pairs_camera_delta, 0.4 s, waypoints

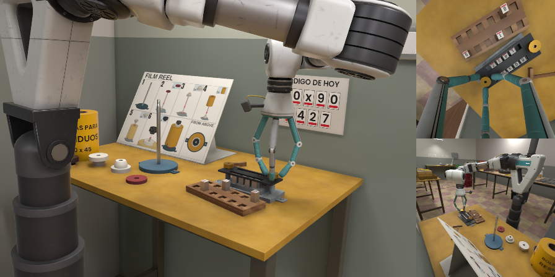R 162 86 966, -3 97 22, 27 -21 94, 32, tips 0 -22 199, 19 11 199, -19 11 199. Base. Camera 1162, 3 -97 -23

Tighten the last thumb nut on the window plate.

position x=+0 y=+0 z=+1 rotation rx=-0.4 ry=+10.0 rz=+2.0 grip=-13 thumb thumb_x=+0 thumb_y=+7 thumb_z=+0 index index_x=-5 index_y=-3 index_z=+0 middle middle_x=+7 middle_y=-3 middle_z=+0 | base forward=+0 left=+0 turn_left=+0.0
